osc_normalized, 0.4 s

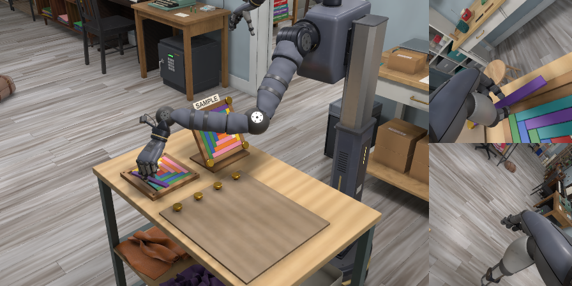R 438 54 391, 0 0 -100, 100 0 0, 96, tips 15 -12 123, 21 106 124, 4 106 125, -13 107 122, -28 104 102. L 285 777 71, -7 0 -100, 5 -100 0, 6, tips 15 -32 124, 16 -61 125, 7 -44 67, -10 -42 60, -22 -41 54. Base. Camera -774 1639 992, 57 -65 -51, -76 -65 -2

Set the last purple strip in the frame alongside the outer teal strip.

[0.000, 0.000, 0.000, 0.000, 0.000, 0.000, -1.00, 0.000, 0.000, 0.000, 0.000, 0.000, 0.000, 0.000, 0.000, 0.000, 0.000, 0.000, 0.000, 0.000, 0.000, 0.000, 0.321, -0.075, -0.165, -0.005, 0.012, -0.256, 1.00, 0.006, 0.002, 0.001, 0.004, 0.008, 0.000, 0.000, 0.000, 0.000, 0.000, 0.000, 0.000, -0.006, 0.001, 0.002, 0.000, 0.000, 0.000]
